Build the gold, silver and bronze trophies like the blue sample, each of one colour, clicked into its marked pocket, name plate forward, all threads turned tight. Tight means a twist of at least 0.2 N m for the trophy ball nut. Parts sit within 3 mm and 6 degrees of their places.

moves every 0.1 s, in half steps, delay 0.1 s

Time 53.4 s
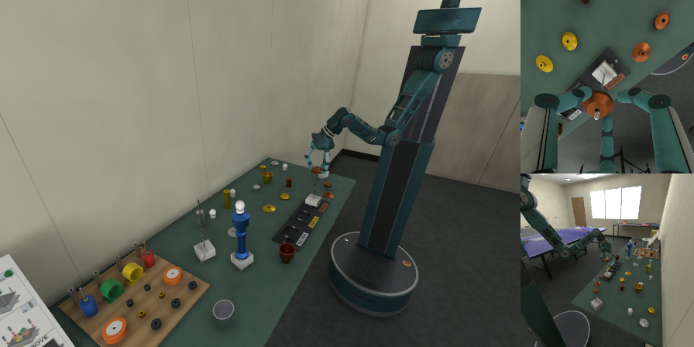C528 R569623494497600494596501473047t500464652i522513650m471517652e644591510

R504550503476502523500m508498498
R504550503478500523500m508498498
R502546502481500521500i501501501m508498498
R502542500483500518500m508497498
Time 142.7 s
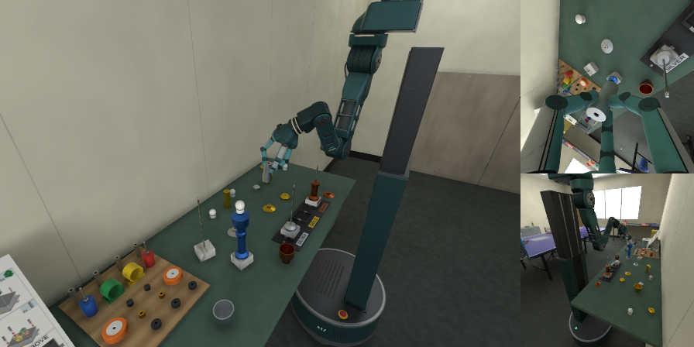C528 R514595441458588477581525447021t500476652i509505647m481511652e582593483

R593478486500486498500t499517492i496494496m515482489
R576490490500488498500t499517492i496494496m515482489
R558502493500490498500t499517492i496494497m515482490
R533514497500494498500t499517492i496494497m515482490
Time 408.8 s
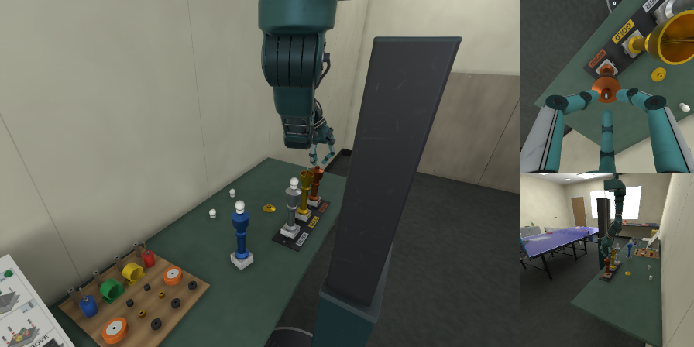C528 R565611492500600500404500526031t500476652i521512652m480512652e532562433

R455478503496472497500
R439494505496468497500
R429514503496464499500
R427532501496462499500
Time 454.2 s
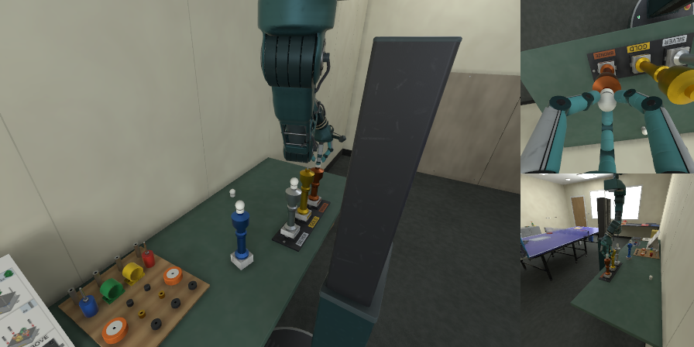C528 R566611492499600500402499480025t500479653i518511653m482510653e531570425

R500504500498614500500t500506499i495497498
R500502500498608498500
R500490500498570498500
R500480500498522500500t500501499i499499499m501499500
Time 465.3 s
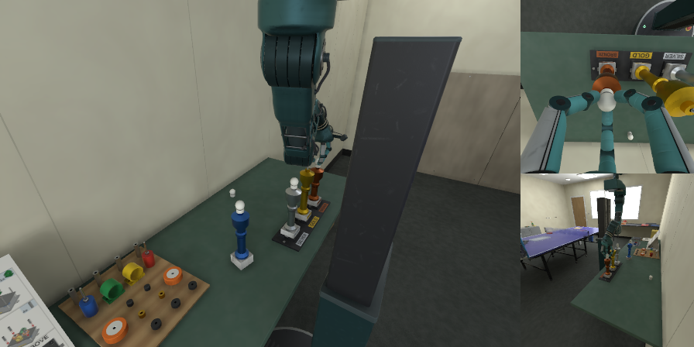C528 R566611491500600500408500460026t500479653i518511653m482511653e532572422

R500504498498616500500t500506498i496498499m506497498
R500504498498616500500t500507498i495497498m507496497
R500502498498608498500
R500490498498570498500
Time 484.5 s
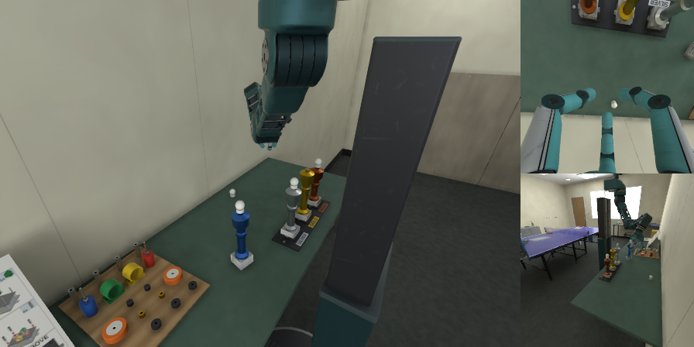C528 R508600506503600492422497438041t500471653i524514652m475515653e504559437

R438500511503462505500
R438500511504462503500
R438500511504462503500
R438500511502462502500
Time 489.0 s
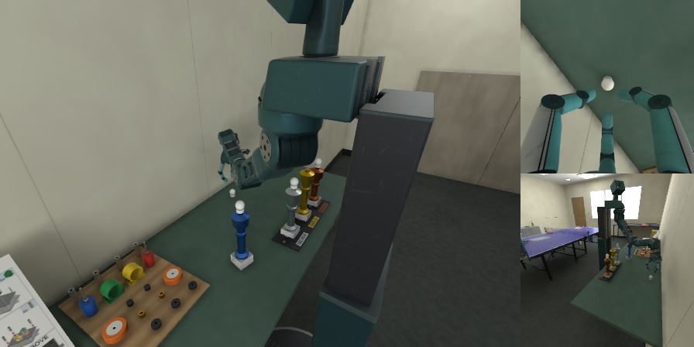C528 R467647512500600500498500400041t500471653i524514652m475515653e491600434

R500540498
R501526496
R498514498
hold
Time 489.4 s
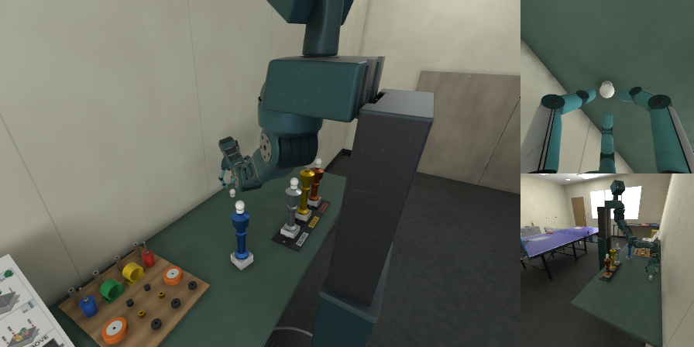C528 R467654512500600500498500400041t500471653i525514652m475515653e491601433

hold
hold
R500514500500500502500
R502530500
R502540498
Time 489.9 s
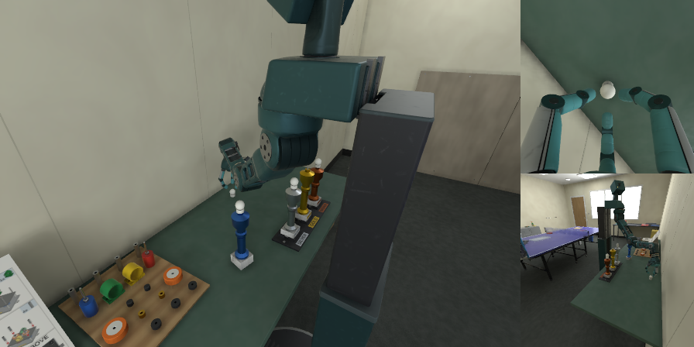C528 R467656512500600500498500400041t500471653i524514652m475515653e491601433

R500540500
R500534500
R500526500
R500514500
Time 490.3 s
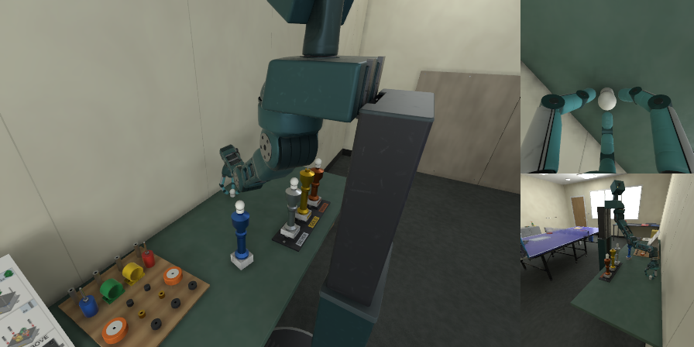C528 R467664512499600500498500400041t500471653i525514652m475515653e492602433

hold
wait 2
Rt500506500i496498501m506497500
Rt500512500i491495501m510494500
Rt500503499i498499499m503498498
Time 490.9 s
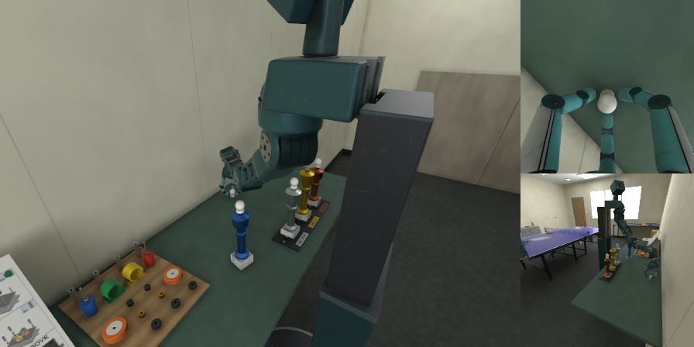C528 R467665512499600500498500400036t500474653i523513653m477513653e492601433

Rt500509497i489494495m512493495
Rt500505498i494497497m506497497
Rt500512496i486492494m514492494
Rt500518492i478487488m522487488
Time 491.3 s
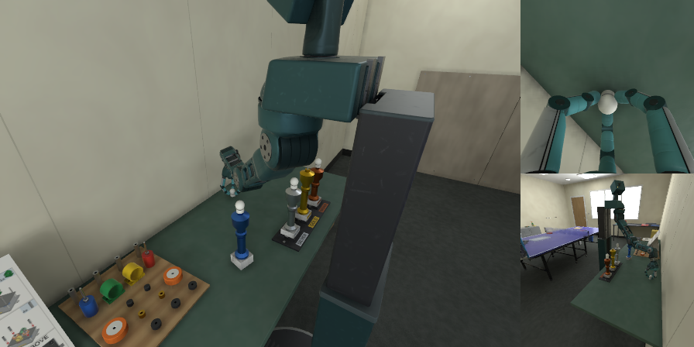C528 R467665512499600500498500400025t500480652i519511651m482510652e492602433

Rt500519491i476486486m524486486
hold
hold
R500490500
R502470502
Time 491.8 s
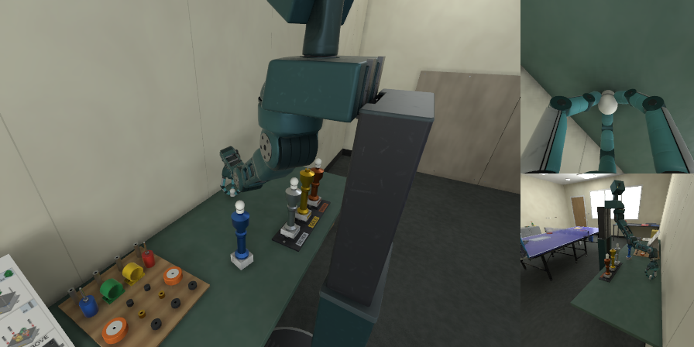C528 R467665512499600500498500400023t500481652i518510651m483510651e492602433

R510446504498502500500
R519426505496506499500
R526414504498508498500
R533410499500508498500
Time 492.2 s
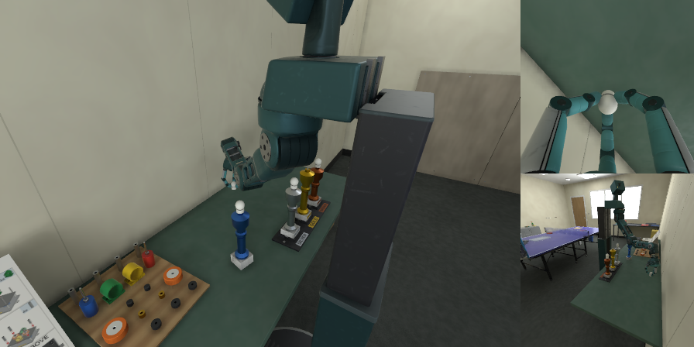C528 R470652513500600499496499400023t500481652i518510651m483510651e492601434

R531420495502506498500
R525440494502504498500
R515464496
R506484499500502498500
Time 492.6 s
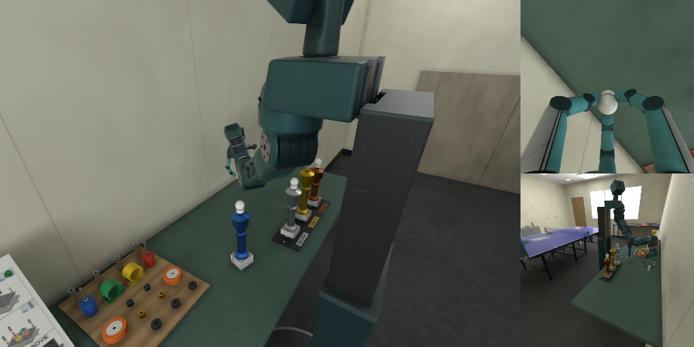C528 R475637512501600501492501400023t500481652i518510651m483510651e494601435

hold
R500500500500500500500
hold
hold
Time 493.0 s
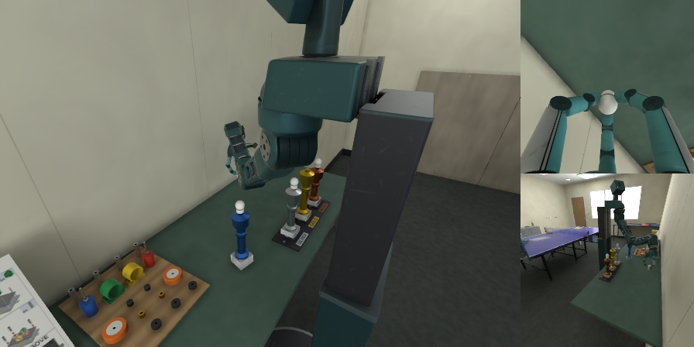C528 R476636512501600501491501400023t500481652i518510651m483510651e494601435

R500498500
R500490500e500490500
R498476500e500478500
R500464500e500466500
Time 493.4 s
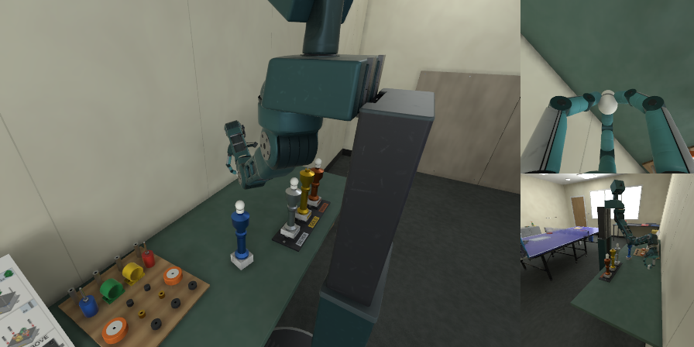C528 R476635512501600501491501400023t500481652i518510651m483510651e494600435

R500454498e500458500
R500446500e500452502
R500448500e500454502
R500458500e500458500
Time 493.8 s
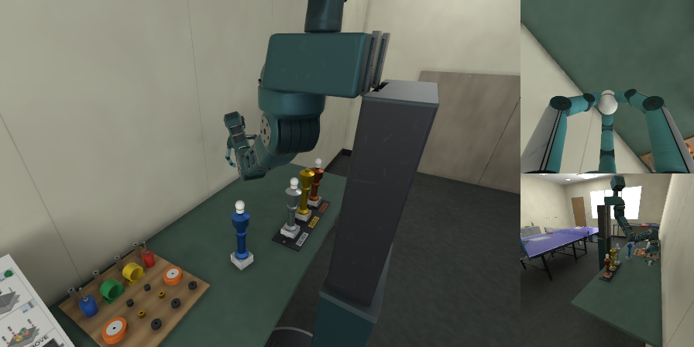C528 R476625512501600501491501400023t500481652i518510651m483510651e494592435

R500462500e500460498
R500460500e500458500
R500456500e500458500
R500458500e500458500
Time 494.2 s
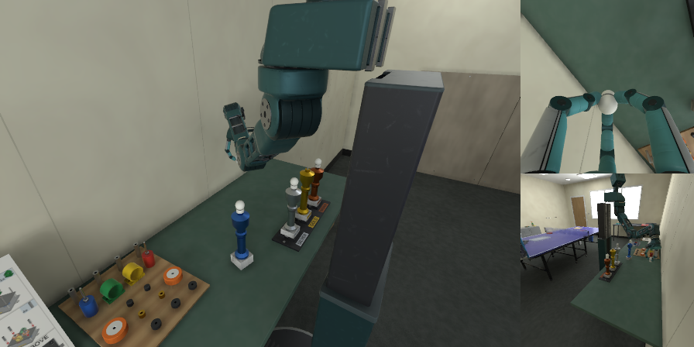C528 R476616512501600501491501400023t500481652i518510651m483510651e494583436

R500458500e500458500
R500458500e500458500
R500458500e500460500
R500460500e500460500
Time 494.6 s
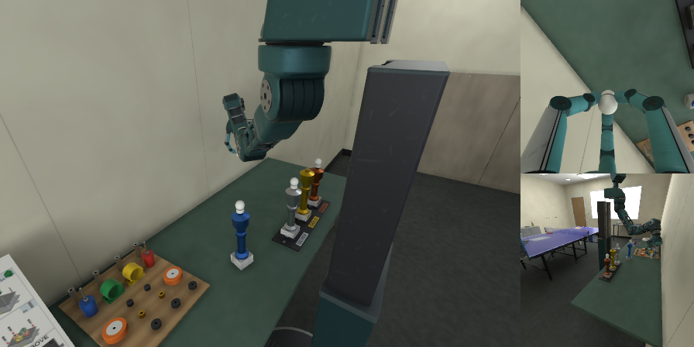C528 R476607512501600501491501400023t500481652i518510651m483510651e494574436

R500460500t500519490i477487487m524488486e500460498
R500458498m524488486e500458498
R500458498m524488486e500456498
R498462500i476487487m524488486e500456498
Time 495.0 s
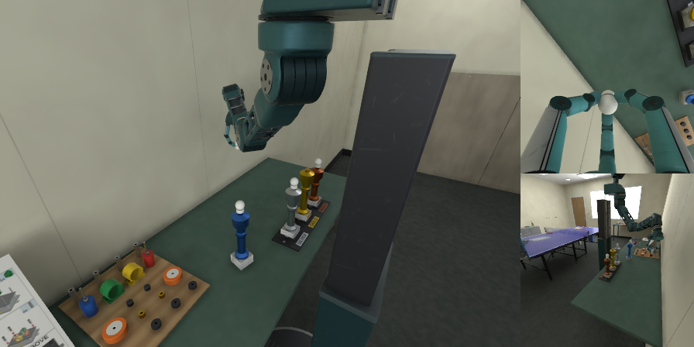C528 R476598512501600501491501400022t500481652i518510651m483510651e494565436

R500472500i476487487m524488486e500462498
R500484500i476487486m524488486e500478498
Ri476487486m524488486
Ri476487486m524488486
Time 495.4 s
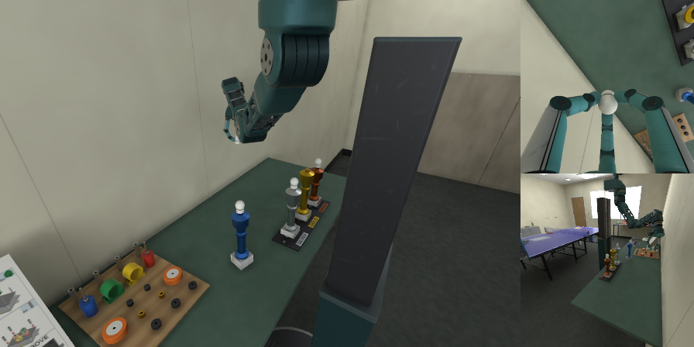C528 R476594512501600501491501400022t500481652i518510652m483510651e494558435

Ri476487486m524488486
Ri476487486m524488486
Ri476487486m524488486
Ri476487486m524488486 B497500500
Ri476487486m524488486 B489500500
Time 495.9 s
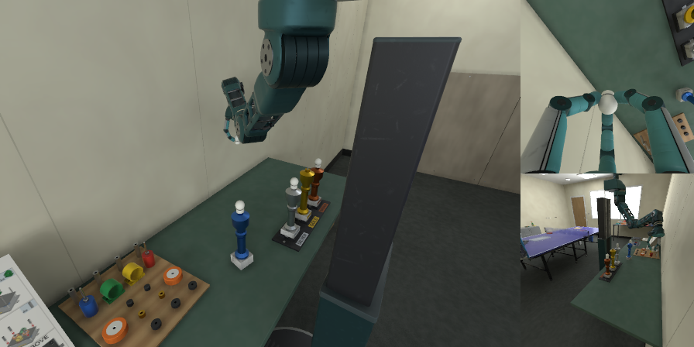C528 R476594512501600501491501400022t500481652i518510652m483510651e494558435

Ri476487486m524488486 B477500500
Ri476487486m524488486 B465500500
Ri476487486m524488486 B454500499
Ri476487486m524488486 B445500499
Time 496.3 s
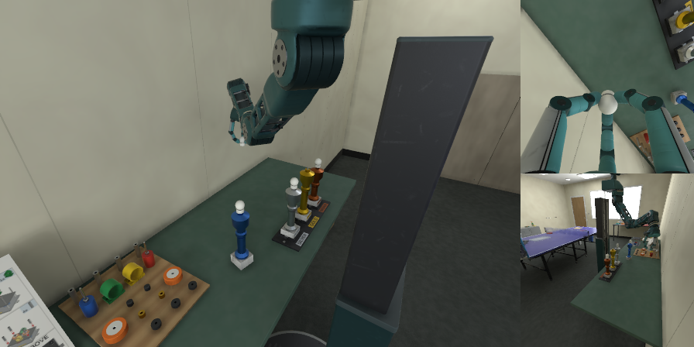C528 R484594507502600500491501400022t500481652i518510652m483510651e501558431

Ri476487486m524489486 B439500499
Ri476488486m524489486 B435500499
Ri476488486m524489486 B433500499
Ri476488486m524489486 B433500499
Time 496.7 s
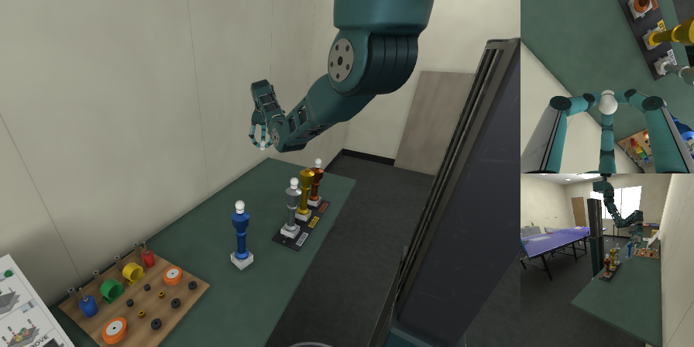C528 R507593493501600501491501400022t500481652i518510652m483510651e522558418

Ri476488486m524489486 B436500499
Ri476488486m524489486 B441500500
Ri476488486m524489486 B449500500
Ri476488486m524489486 B459500500
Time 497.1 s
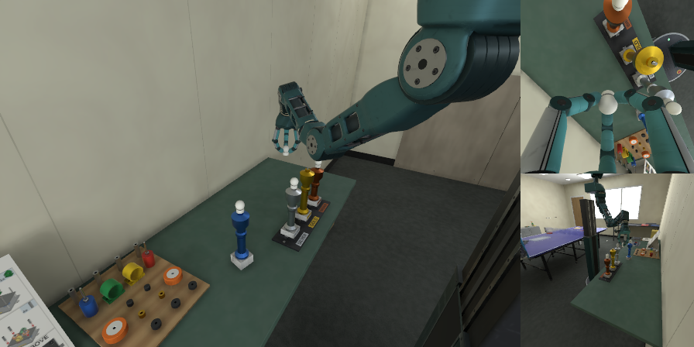C528 R530593478501600501491501400022t500481652i518510652m483510651e545558403

Ri476488486m524489486 B470500499
Ri476488486m524489486 B481500500
Ri476488486m524489486
Ri476488486m524489486
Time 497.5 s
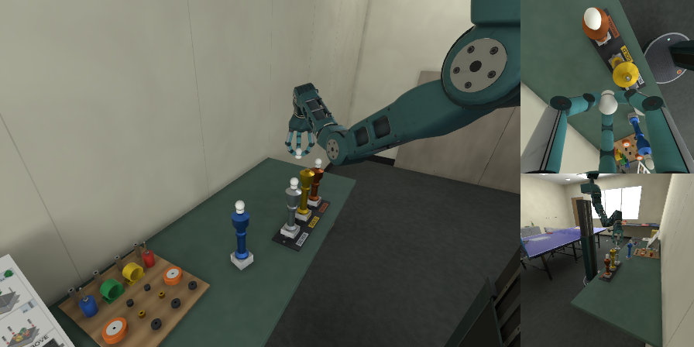C528 R540593472501600501491501400022t500481652i518510652m483510651e557558396

Ri476488486m524489486
Ri476488486m524489486
Ri476488486m524489486
Ri476488486m524489486
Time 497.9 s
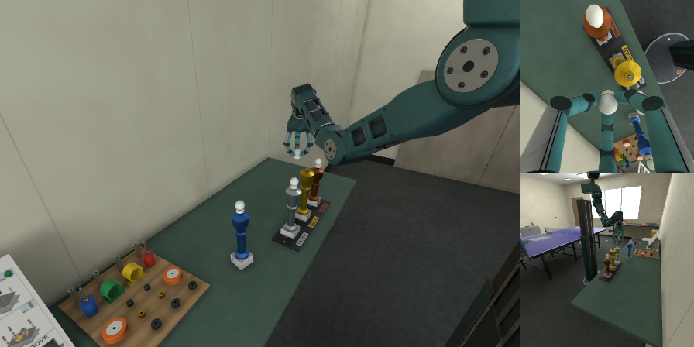C528 R539594473501600501491501400022t500481652i518510652m483510651e557558396

Ri476488486m524489486
Ri476488486m524489487
Ri476488486m524489487
Ri475488486m524489486
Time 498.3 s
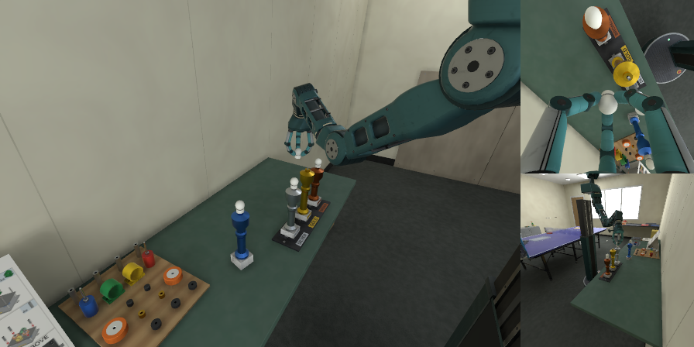C528 R539593473501600501491501400023t500481652i518510652m483510651e557558396

Ri475488486m525489486
R507500491500502500500i475488486m525489486
R517504480i475488486m525489486
R525508471500504502500i475488486m525489486
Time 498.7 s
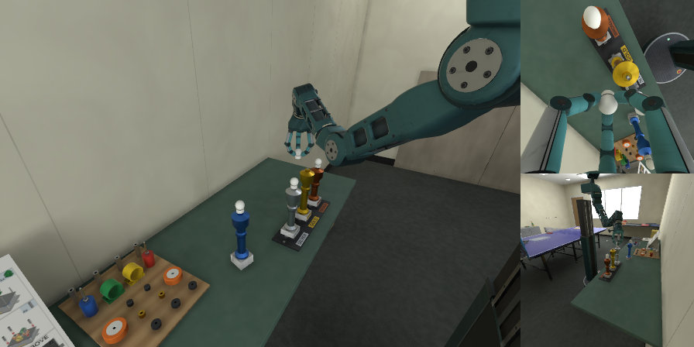C528 R540594472501600501490501401022t500481652i518510652m483510652e557558395

R528508466498506502500i475488486m525489486
R525508467498506502500i475488486m525490486
R520506477500504500500t500518491i475488486m525490486
R512504486500502500500i475488486m525490486
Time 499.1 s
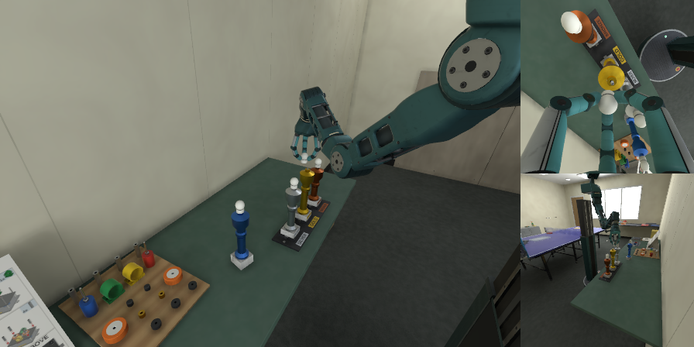C528 R545595465500600500487500401022t500481652i518510652m483510652e560564391

R507502493i475488486m525490486
R503502496498502500500i475488486m525490486
Ri475488486m525490486
Ri475488486m525490486
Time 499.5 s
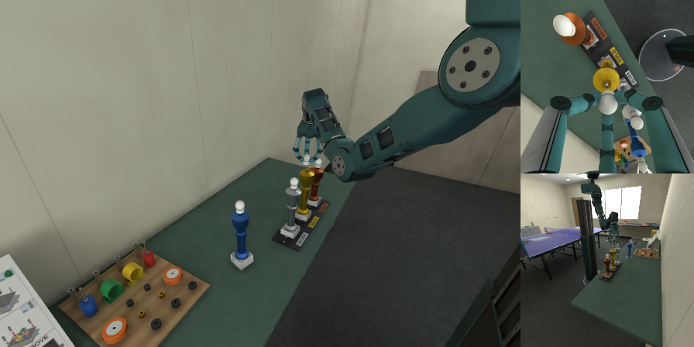C528 R547596464500600500485500401023t500481652i518510652m483510652e562566389

Ri475488486m525490486
Ri475488486m525490486
Ri475488486m525490486
Ri475488486m525490486
R505506505i475488486m525490486
R515514510i475488486m525490486
R515520508i475488486m525490486
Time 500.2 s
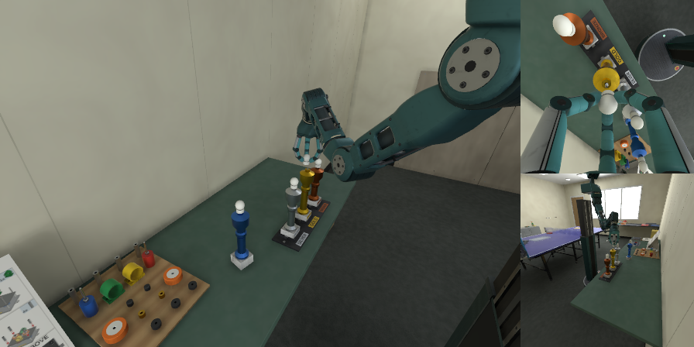C528 R547596464500600500485500401023t500481652i518510652m483510652e562566389

R507520505i475488486m525490486
R502520500i475488486m525490486
R500518500i475488486m525490486
R500514498i475488486m525490486
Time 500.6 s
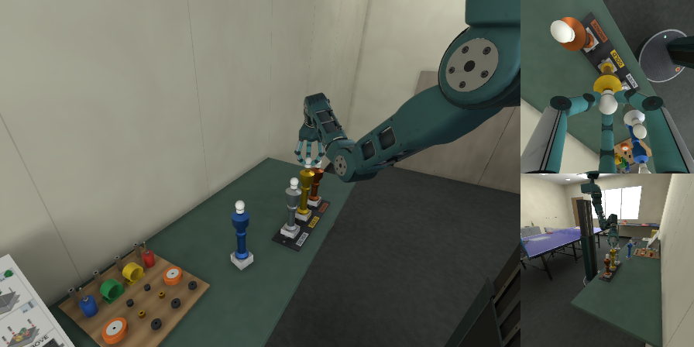C528 R549600466500600500485500401022t500481652i518510652m483510652e563567389

Ri475488486m525490486
Ri475488485m525490486
Ri475488486m525490486
Ri475488486m525490486
R500502500500508500500i475488485m525490486
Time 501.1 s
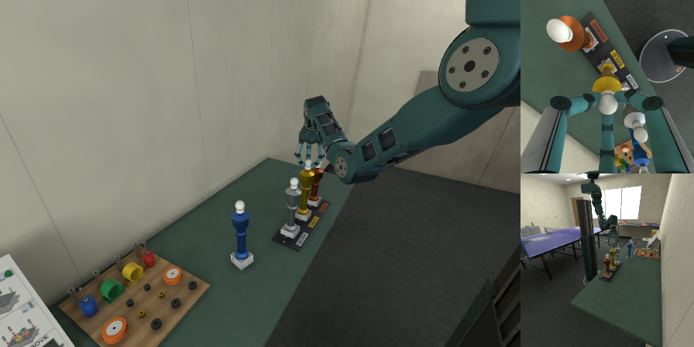C528 R549602465500600500485500401022t500481652i518510652m483510652e563567388

R500502500500518500500i475488485m525490486
R498502500500544500500i475488485m525490486
R498502500500572500500i475489486m525490486
R498502500500588500500i475489486m525490486
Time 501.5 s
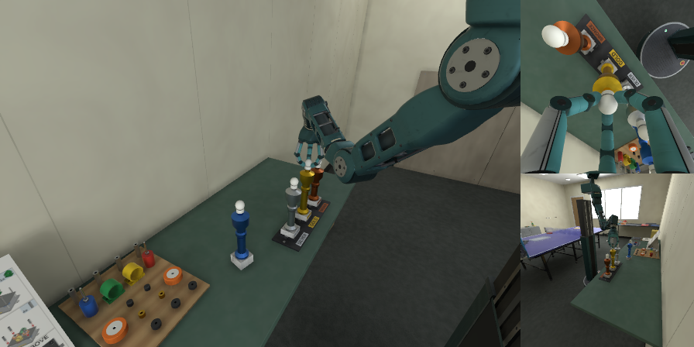C528 R549602465500600500470500404022t500481652i518510652m483510652e562566389

R498502500500592500500i475489486m525490486
R498502500498592500500i475489486m525491486
R498502502498592500500i475489486m525491486
R498502502500594500500i475489485m525491486
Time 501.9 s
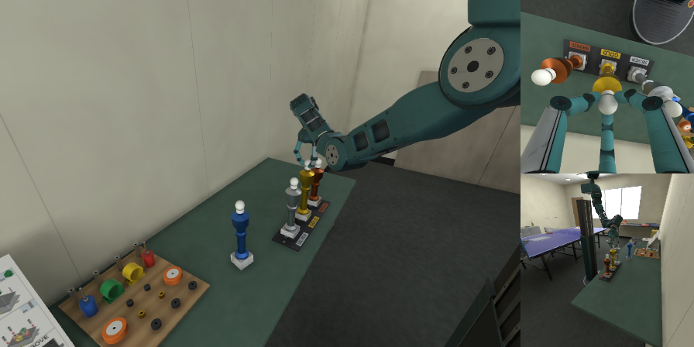C528 R549602465500600500419500441022t500481652i518510652m483510652e557559394

R498500500500592500500i475489485m525491486
R498500500500566500500i475489485m525491486
R498500502498530500500i475489486m525491486
Ri475489486m525491486
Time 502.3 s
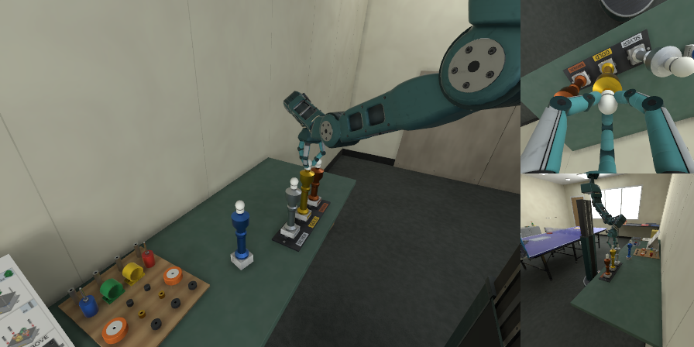C528 R549602465500600500400500497022t500481652i518510652m483510651e554547403

Ri475489485m525491486
Rt500516492i477490487m523490487
Rt500507497i489495495m511496495
Rt500499500i500500501m500500501
Ri501500500m499500500
Rt500499500i501501500m499501500
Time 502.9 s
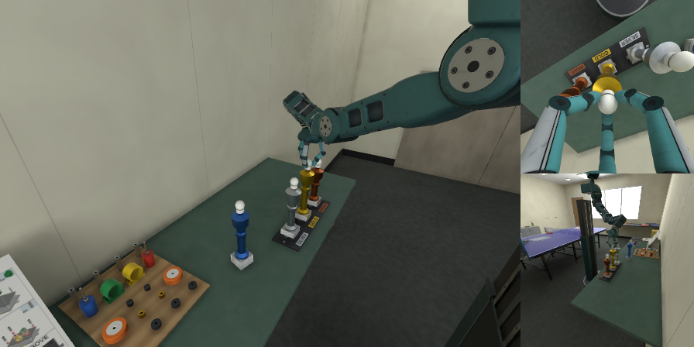C528 R549602465500600500400500500025t500479652i519511653m482510652e553545404

Rt500499499i501501499m498501499
Rt500498499i502501499m498501499
Rm498501500
Rt500499500
R500486498
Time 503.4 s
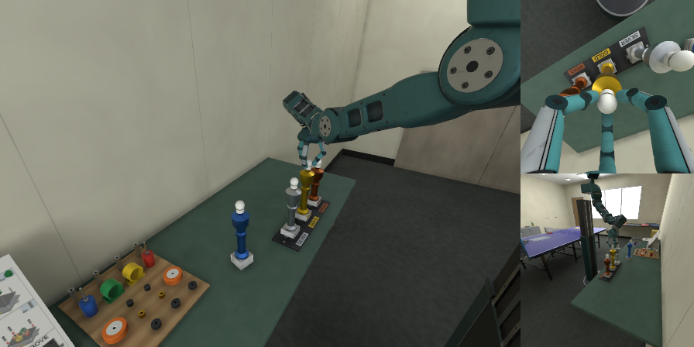C528 R549602466500600500400500500031t500476651i521512651m480511652e553545404

R501466496
R501468496i499500500
R500484498t500499500i500500501m499501500
Rt500499501
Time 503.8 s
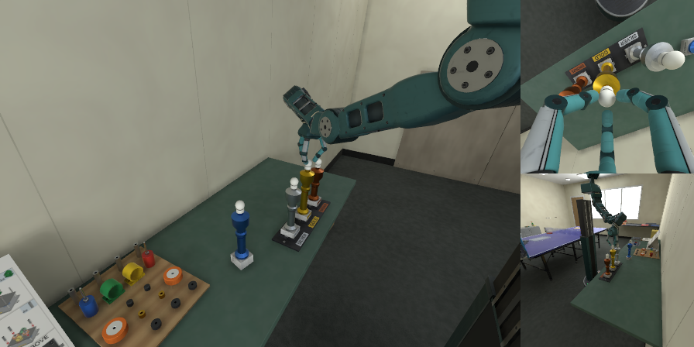C528 R549597465500600500400500500031t500476652i521512651m480512652e553546403

Ri501501501m498501501
Rt500499500
R500500500500470500500t500499500
R500500500500426502500
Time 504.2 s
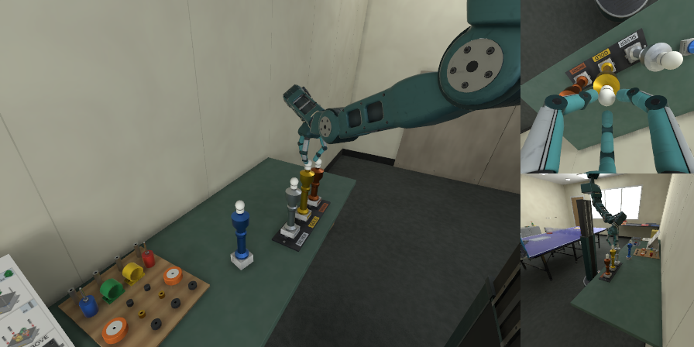C528 R549597465500600500400500498034t500475652i522513653m478513653e553545403

R500502498500396500500
R502500498502390500500
R502500498502390500500
R502500500500390500500
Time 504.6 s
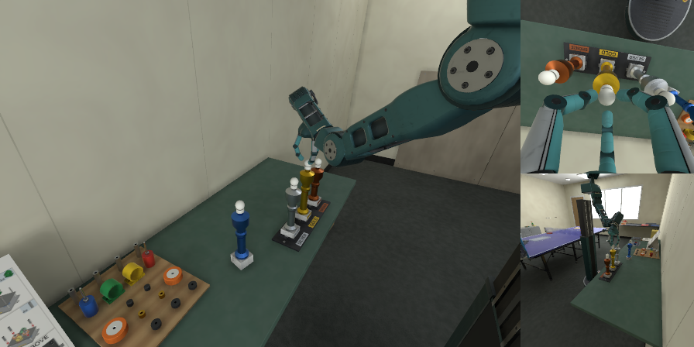C528 R549597465500600500426500433035t500474652i522513653m478513653e556558395

R500500500500388500500
R502500500500390500500
R502500500502420500500
R502500500502464500500
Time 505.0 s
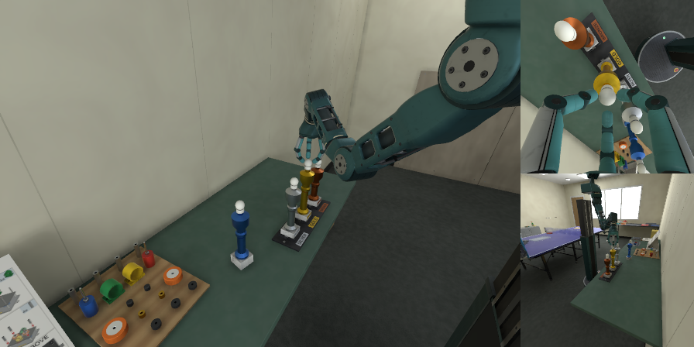C528 R549597465500600500495500400035t500474652i522513653m478513653e563566390

hold
hold
hold
hold
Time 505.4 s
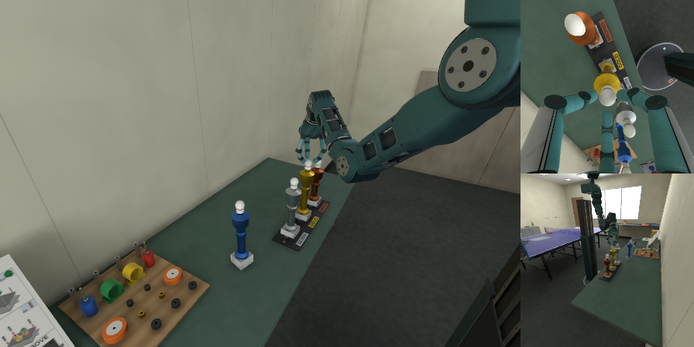C528 R549597465500600500503500400035t500474652i522513653m478513653e564567389

Rt500506500i495497500m505497500
hold
hold
hold
hold
